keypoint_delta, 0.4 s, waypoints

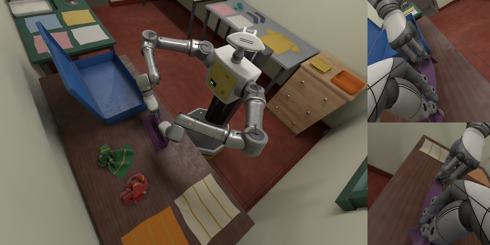R -55 903 626, 11 99 5, 43 0 -90, 0, tips 18 47 133, 26 60 135, 6 56 133, -12 46 60. L 25 893 484, 10 99 8, 63 0 -77, 0, tips 18 -46 134, 26 -59 136, 7 -57 135, -11 -46 60. Base. Camera 1776, 12 84 53, 99 -14 0

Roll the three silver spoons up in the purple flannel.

R474496485509499506509500506t500508497i499495499m500498499r500500500 L472496484508499507508499507t501489497i498507497m500506497r500500500 B500500500
